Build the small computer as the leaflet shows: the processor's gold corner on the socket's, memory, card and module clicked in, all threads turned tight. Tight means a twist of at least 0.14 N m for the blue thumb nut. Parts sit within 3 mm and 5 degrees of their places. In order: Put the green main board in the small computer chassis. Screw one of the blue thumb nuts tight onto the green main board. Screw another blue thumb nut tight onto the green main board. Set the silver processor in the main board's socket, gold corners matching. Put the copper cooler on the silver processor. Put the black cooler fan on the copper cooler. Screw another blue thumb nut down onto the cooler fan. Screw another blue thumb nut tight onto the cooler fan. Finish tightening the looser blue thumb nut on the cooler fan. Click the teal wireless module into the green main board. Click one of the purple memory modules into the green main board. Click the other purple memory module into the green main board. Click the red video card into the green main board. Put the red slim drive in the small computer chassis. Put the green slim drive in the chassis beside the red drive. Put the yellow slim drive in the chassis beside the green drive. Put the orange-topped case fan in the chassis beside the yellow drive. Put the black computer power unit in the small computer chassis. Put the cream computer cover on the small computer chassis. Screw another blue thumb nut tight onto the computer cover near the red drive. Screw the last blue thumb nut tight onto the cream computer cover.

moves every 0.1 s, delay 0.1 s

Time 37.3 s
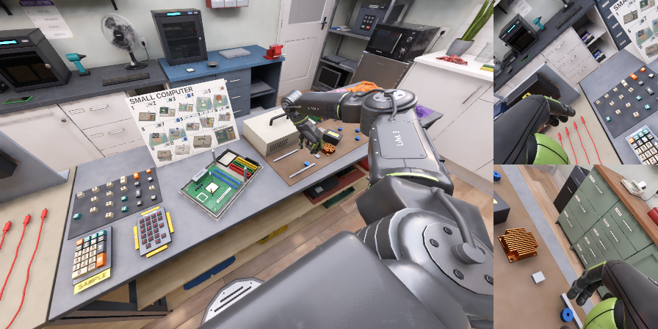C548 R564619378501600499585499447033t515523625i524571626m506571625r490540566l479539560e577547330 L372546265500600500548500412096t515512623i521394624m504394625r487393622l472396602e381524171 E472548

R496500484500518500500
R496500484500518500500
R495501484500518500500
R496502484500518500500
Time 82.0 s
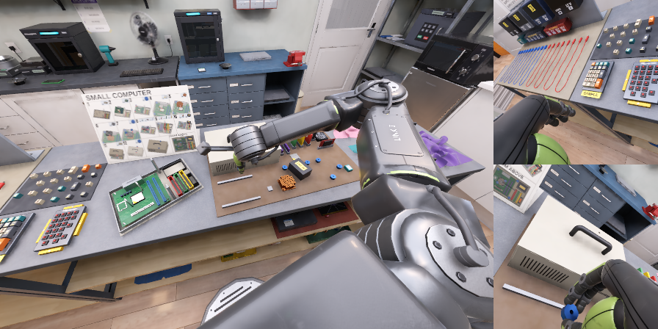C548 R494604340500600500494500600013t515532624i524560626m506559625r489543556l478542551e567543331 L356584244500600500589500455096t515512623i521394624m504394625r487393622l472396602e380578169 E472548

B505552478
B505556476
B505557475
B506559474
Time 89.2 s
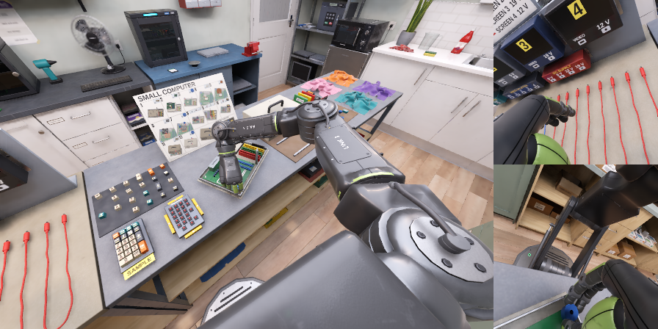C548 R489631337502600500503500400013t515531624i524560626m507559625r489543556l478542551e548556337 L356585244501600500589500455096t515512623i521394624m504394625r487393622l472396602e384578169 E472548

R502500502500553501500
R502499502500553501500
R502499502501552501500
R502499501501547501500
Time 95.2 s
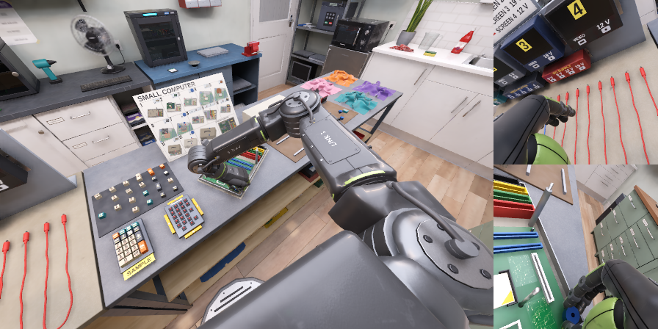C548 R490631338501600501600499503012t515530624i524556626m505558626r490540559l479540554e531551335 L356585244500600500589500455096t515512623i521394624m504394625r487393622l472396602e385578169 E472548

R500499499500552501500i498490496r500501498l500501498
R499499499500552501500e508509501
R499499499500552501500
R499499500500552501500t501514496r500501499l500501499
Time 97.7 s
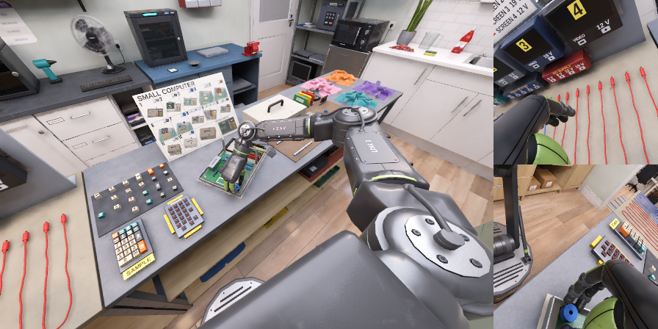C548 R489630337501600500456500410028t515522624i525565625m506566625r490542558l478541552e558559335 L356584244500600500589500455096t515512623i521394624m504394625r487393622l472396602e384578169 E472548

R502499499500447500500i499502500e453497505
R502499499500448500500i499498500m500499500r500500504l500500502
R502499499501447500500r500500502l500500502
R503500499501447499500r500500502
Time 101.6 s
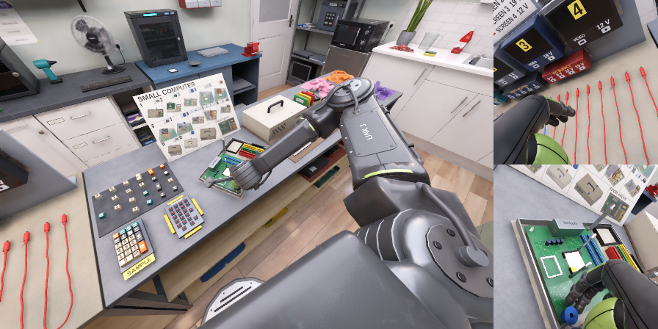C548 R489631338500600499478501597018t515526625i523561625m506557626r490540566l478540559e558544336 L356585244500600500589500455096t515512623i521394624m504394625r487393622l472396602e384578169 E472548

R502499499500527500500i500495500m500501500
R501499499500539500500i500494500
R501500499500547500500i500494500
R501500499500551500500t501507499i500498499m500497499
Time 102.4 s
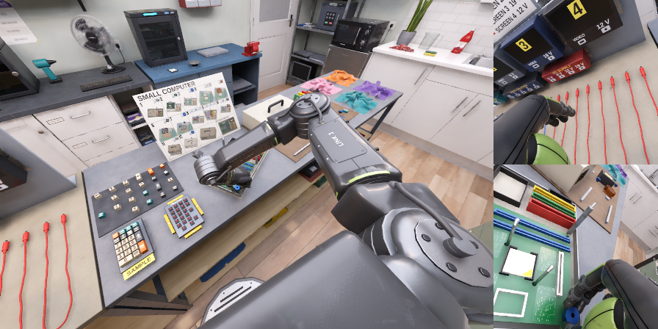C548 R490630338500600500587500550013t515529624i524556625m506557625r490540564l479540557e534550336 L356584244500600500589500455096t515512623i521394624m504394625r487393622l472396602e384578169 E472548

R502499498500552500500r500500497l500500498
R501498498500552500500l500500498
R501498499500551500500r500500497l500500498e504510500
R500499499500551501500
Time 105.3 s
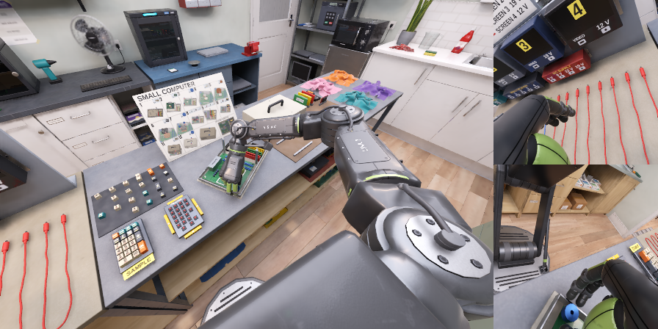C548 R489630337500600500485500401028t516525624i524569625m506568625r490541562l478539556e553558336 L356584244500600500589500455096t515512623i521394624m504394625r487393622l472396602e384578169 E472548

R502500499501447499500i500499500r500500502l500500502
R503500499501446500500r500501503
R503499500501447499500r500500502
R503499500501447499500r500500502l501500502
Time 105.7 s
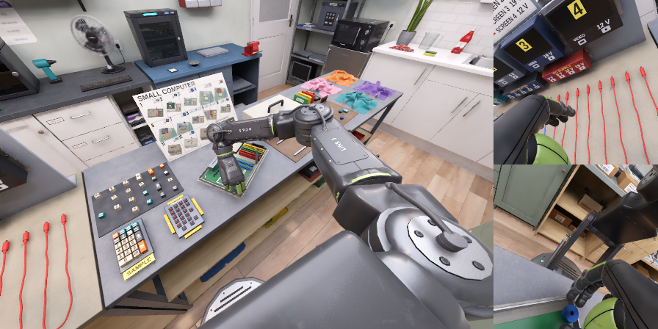C548 R490630337500600500561500421027t516525624i524568625m506568625r490541564l478539558e538557336 L356584244501600500589500455096t515512623i521394624m504394625r487393622l472396602e384578169 E472548

R502499500500448499500e477486498
R502500500500447500500e479477499
R502499501501448500500r500499501
R502499500501448499500
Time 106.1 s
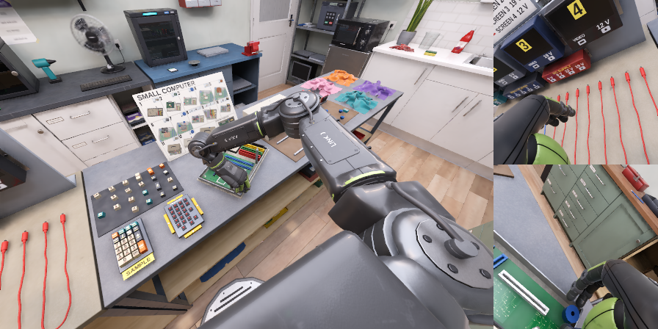C548 R490629338500600500599500488027t516525624i524568625m506568625r490541565l479539559e531548336 L356583244501600500589499455096t515512623i521394624m504394625r487393622l472396602e384577169 E472548

R501499501500448500500
R502500501500448500500
R502499501500448500500
R501499500500449500500
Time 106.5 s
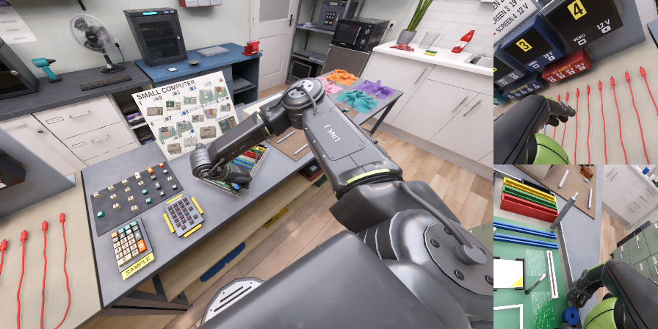C548 R490629338500600499577501564027t516525624i524568625m506568625r490540566l479539559e534542336 L356583244500600500589500455096t515512623i521394624m504394625r487393622l472396602e384577169 E472548

R500499500500449500500
R500499500500448500500e532494502
R501499500500449501500e544503501
R501499500500456501500e546506499
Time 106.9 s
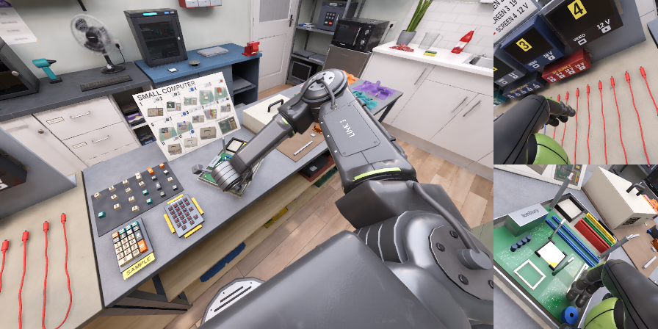C548 R490630338500600499508501600027t516525624i524568625m506568625r490540566l479539559e548541337 L356584244500600500589500455096t515512623i521394624m504394625r487393622l472396602e384578169 E472548

R501500499500464501500e539508496
R500499500501479501500
R501499500500493501500
hold
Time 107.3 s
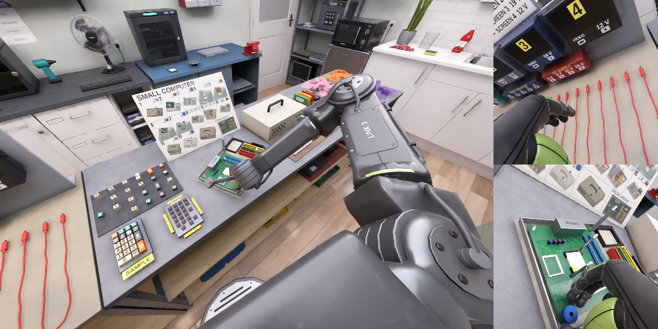C548 R489629338500600499473501596027t516525624i524568625m506568625r490540566l479539559e558541335 L356583244500600500589500455096t515512623i521394624m504394625r487393622l472396602e384577169 E472548

R501500500
Rt499504500i500495500m500495500
hold
R501499500500501500500t500504500i500495500m500495500
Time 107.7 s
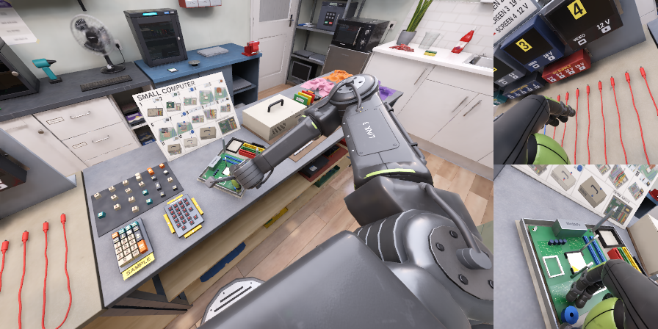C548 R489630338500600499474501596022t515527624i524564625m506564625r490540566l479539559e559542335 L356584244500600500589500455096t515512623i521394624m504394625r487393622l472396602e384577169 E472548

R501499500500502500500t500499500i500495500m500495500
Ri500495500m500495500
R501499500500502500500i500495500m500495500
Ri500494500m500495500
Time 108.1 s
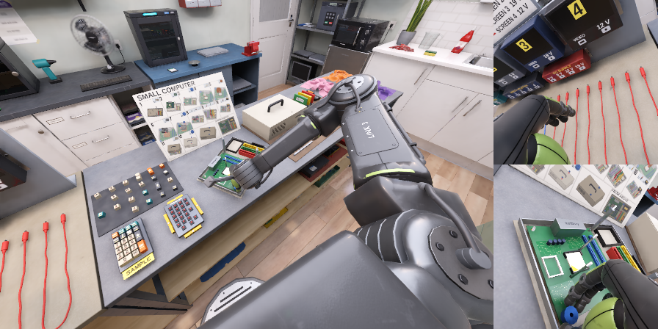C548 R489630338500600499476501597018t515526624i524559626m506559626r490540566l479539559e558542336 L356584244501600500589500455096t515512623i521394624m504394625r487393622l472396602e384577169 E472548

R502499500500501500500i500496500m500494500
R502499499500503500500t500505499i499498499m500498499
R502500499500514500500t501512498i498496498m500497498r500500498l500500499
R502500499500527500500t502518496i498493497m499494496r500500497l500500497
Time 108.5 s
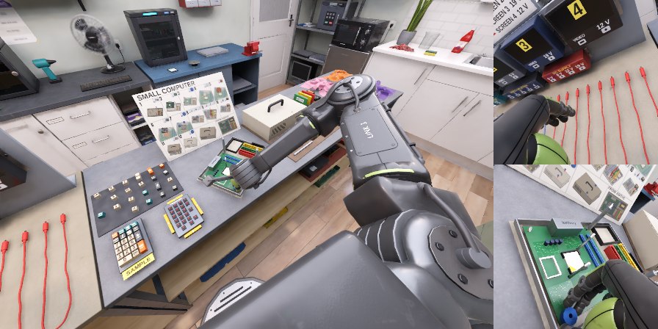C548 R489630338500600499486501599015t515527624i524557626m506557626r490540566l479539559e556543336 L356584244500600500589500455096t515512623i521394624m504394625r487393622l472396602e384577169 E472548

R502499499500539500500t502516496r500500497
R501500500500547500500t502512497m500495497r500500497l501501497
R501499500500551500500t502513496m500494497r500500497
R501499499500552499500t503515496i498492497r500500497l501501498e469513499
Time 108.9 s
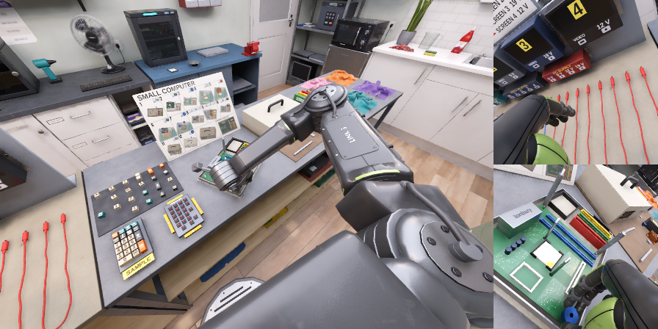C548 R490630338499600499552501586014t514528624i524557626m506557625r490540562l479540555e543549337 L356584244500600500589500455096t515512623i521394624m504394625r487393622l472396602e384577169 E472548

R501500499500552499500t503517495i498491496m500492496r500500497l500500498e470502498
R501499499500552500500l500500498e473495497 Le500499500
R501499499500552500500r500501497l500500498e479495498
R501499500501552500500i499491497l500501498e488499498
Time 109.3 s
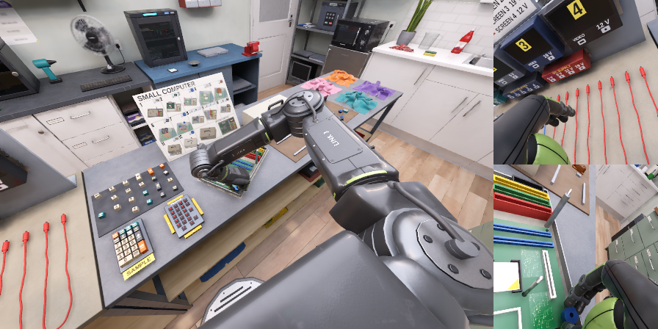C548 R490630338500600500597500523013t514529624i523557625m507557625r490540558l479540553e531549336 L356584244500600500589500455096t515512623i521394624m504394625r487393622l472396602e384577169 E472548

R500499500501552501500
R500499500500552501500
R500499501500551501500r499501499l500501499
R500499501500552501500
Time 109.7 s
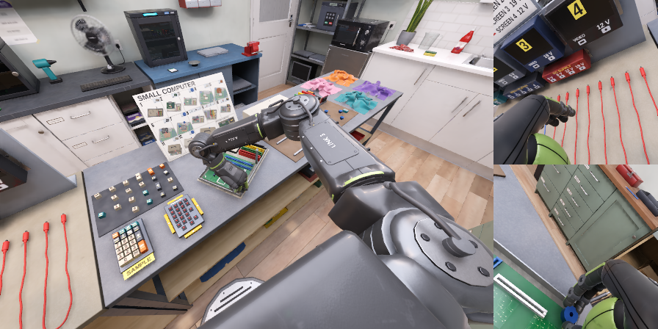C548 R490630337501600500585499447013t514529624i525557625m507557625r490541557l478542551e533554336 L356584244500600500589500455096t515512623i521394624m504394625r487393622l472396602e384577169 E472548

R500499501500552501500e521505502
R501499501500552501500t504515496r500502499
R501499501501552501500
R501499502501553501500
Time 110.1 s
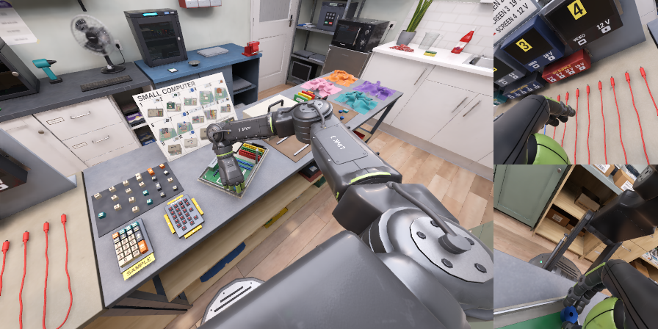C548 R490630337501600500522499402013t515529624i525557625m507557625r490543556l478542551e544556337 L356584244501600500589500455096t515512623i521394624m504394625r487393622l472396602e384578169 E472548

R501499502501553501500
R501499502501552501500
R501499502500552501500
R502499502500551501500
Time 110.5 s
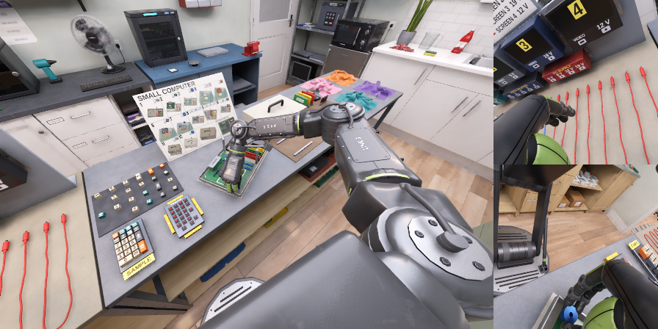C548 R489630337502600499445500416013t515529624i525557626m507557625r490543556l478542551e563556334 L356584244501600500589500455096t515512623i521394624m504394625r487393622l472396602e384578169 E472548

R502499502501546501500
R502498502501538501500
R502498501501522501500
hold
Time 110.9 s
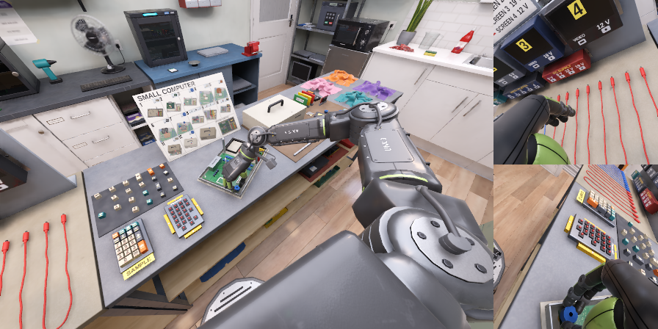C548 R489630337501600499410501457013t515529624i525557626m507557625r490543556l478542551e574554331 L356584244501600500589500455096t515512623i521394624m504394625r487393622l472396602e384578169 E472548

R502498500501501501500
hold
Rt503512497i498493497m499494497
Rt501504499i499497499m500498499
R502499500501497500500t500499500i500501500m500501500
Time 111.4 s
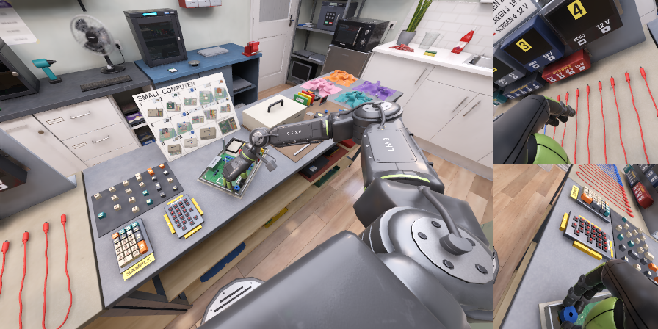C548 R489630337501600499409500457013t515529624i525558625m507557625r490543556l478542551e575553331 L356584244500600500589500455096t515512623i521394624m504394625r487393622l472396602e384578169 E472548

R502499500501485500500t500497500i500503500m500503500
R502499500500472500500t500495500i500505500m500504500
R502499500500461500500t500494500i500509499m500510499r500498504l500498503
R501499499500452500500t500499500i499509499m499511499l500499503
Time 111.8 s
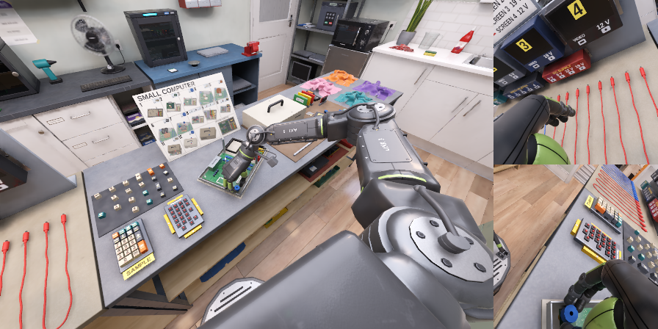C548 R489630338501600500426501433022t515525624i525563626m507562625r490543556l478542551e567556333 L356584244500600500589500455096t515512623i521394624m504394625r487393622l472396602e384578169 E472548

R501499499500448500500t500502500i499505500m499507500r500498507l501498506
R501499499500448500500i499500500m500501500r500500504l500499504
R501499499500448500500r500500504l500500503
R502500499501448499500m500498500r500500502l500500502
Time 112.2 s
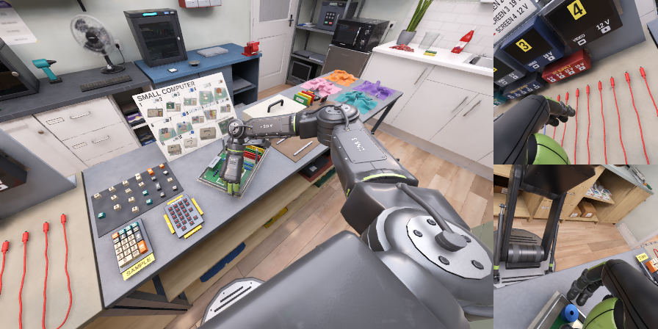C548 R490630337500600499495499400028t515525624i524569625m507570625r490541563l478540557e549558336 L356584244500600500589500455096t515512623i521394624m504394625r487393622l472396602e384578169 E472548

R502500500501447499500r500500502
R502499500501448500500r500500502e467492499
R502499501501448500500l501500501
R502499501501447499500r500499501
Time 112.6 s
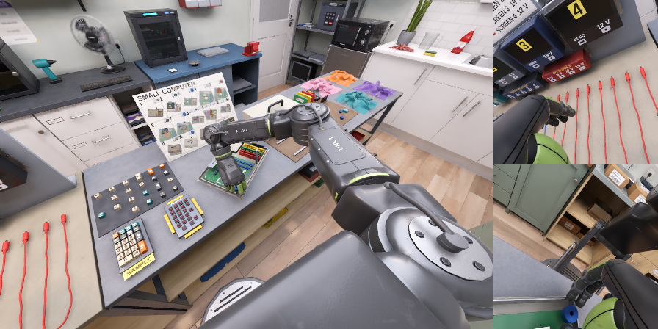C548 R490630337500600500568500427027t515526624i524568625m506568625r490541565l478540558e535556336 L356584244500600500589500455096t515512623i521394624m504394625r487393622l472396602e384578169 E472548

R502499501501448499500
R502499500501448500500l500499501
R502499501500448500500
R501499501500448500500e500484500
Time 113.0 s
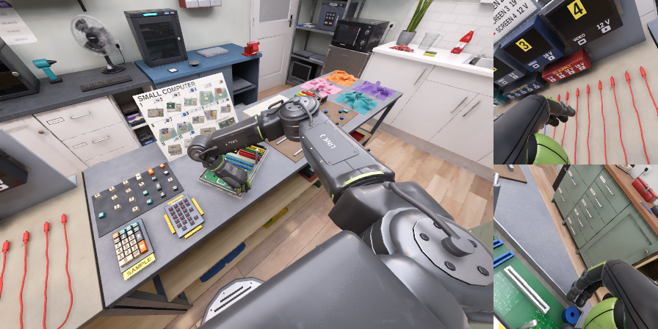C548 R490630338500600500600500499027t515526624i524568625m506568625r490540566l479539560e532551336 L356585244501600500589499455096t515512623i521394624m504394625r487393622l472396602e385578169 E472548

R501499500500448500500
R501499500500449500500
R501499501500449500500
R501499500500449500500
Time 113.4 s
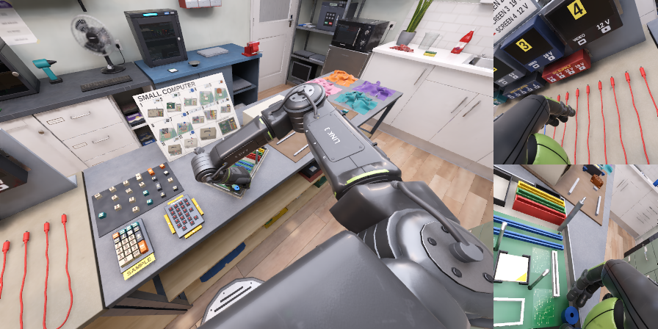C548 R490630338500600499570500571027t515526624i524568625m506568625r490540566l479539560e536544336 L356585244501600500589500455096t515512623i521394624m504394625r487393622l472396602e384578169 E472548

R500500499500448501500e531490501
R500500500500450501500e539495500
R501499500500455500500e543504498
R501499500500463500500e541510496
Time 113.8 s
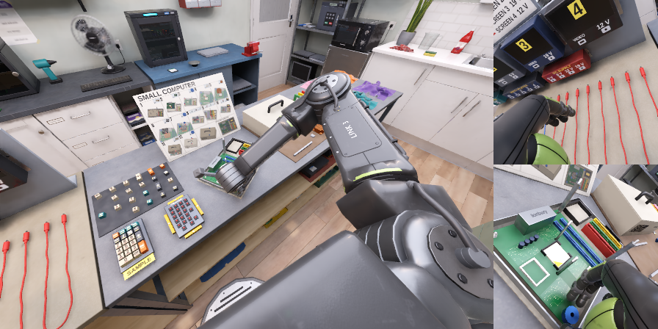C548 R489630338500600499500501600027t515526624i524568625m506568625r490540566l479539560e552542336 L356584244501600500589500455096t515512623i521394624m504394625r487393622l472396602e384578169 E472548

R501499500500479501500
hold
hold
hold
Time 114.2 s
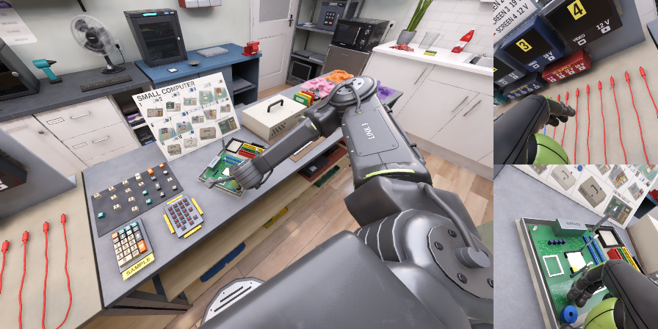C548 R489630338500600499473501596027t515526624i524568625m506568625r490540566l479539560e558543336 L356584244500600500589500455096t515512623i521394624m504394625r487393622l472396602e384577169 E472548

R501499500500500500500
hold
Rt500504500i500496500m500496500
R501500500500501501500
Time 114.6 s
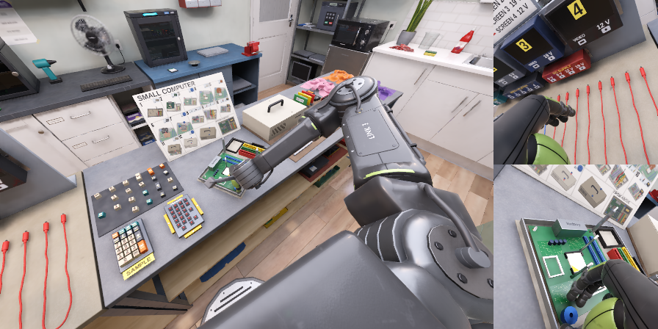C548 R489630338500600499473501596026t515526624i524567625m506567625r490540566l479539560e559542335 L356584244500600500589500455096t515512623i521394624m504394625r487393622l472396602e384577169 E472548

R501499500500502500500t500504500i500496500m500496500
R501499500t500499500i500496500m500496500
R501499500501501500500i500496500m500496500
R501500500500502501500i500496500m500496500
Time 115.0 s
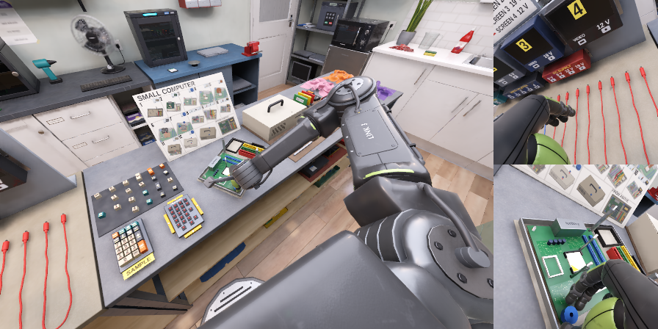C548 R489630338500600499475501597020t515526625i524562625m506562625r490540566l479539560e558543336 L356584244501600500589499455096t515512623i521394624m504394625r487393622l472396602e384577169 E472548

Ri500496500m500496500
R502499500500501500500i500496500m500496500
R502499500500508500500i500496500m500495500
R502499499500521500500m500501500
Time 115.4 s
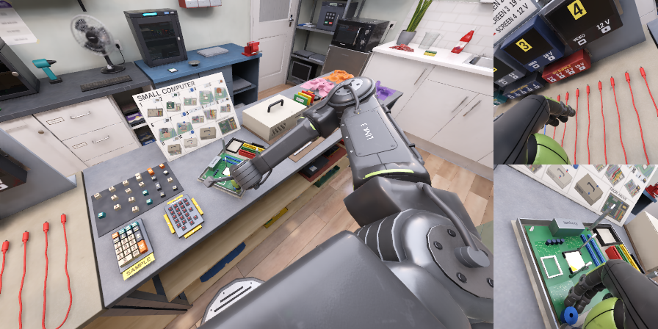C548 R489630338500600499482501598017t515526625i524557625m506558626r490540566l479539560e557543336 L356584244500600500589500455096t515512623i521394624m504394625r487393622l472396602e384577169 E472548

R502499499500533500500t501508498i499498499m500498498l500500499
R501500499500543500500t501515497i499495498m500495497r500500497l501500497
R502500499500550499500t502517496i498494497m499493497
R502499499500552499500t502513497r500500497l501501497
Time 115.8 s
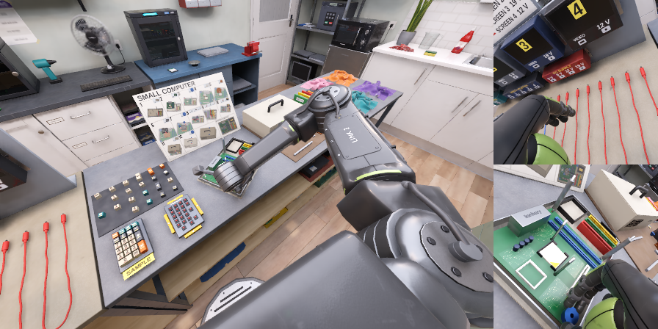C548 R490630338500600499543501590013t514529624i524557625m506558625r490540564l479539557e544549337 L356584244500600500589500455096t515512623i521394624m504394625r487393622l472396602e384578169 E472548

R502499499500552500500t503514496i498493497m499493497r500500497l501501497e469507498
R502499499500552500500t502515495i499492497m500492496r500500497e470493497 Le500499500
R502499499500551500500r500500497l500500498e475492497 Le500499500
R501499499500551500500m500493497r500500497l500500498e485497498
